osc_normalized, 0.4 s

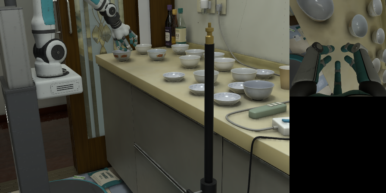R 521 199 379, 52 26 -81, 35 -93 -7, 40, tips 0 -28 146, 26 -8 146, 17 23 146, -17 23 146, -26 -8 146. Base. Camera -220 -1626 695, 39 87 -30, 91 -42 -5

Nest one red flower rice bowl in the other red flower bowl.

[-0.090, 0.571, 0.054, 0.160, -0.075, 0.060, 0.49, 0.000, 0.000, 0.000, 0.000, 0.000, 0.000, 0.000, 0.000, 0.000, 0.000, 0.000, 0.000, 0.000, 0.000, 0.000, 0.000, 0.000, 0.000]
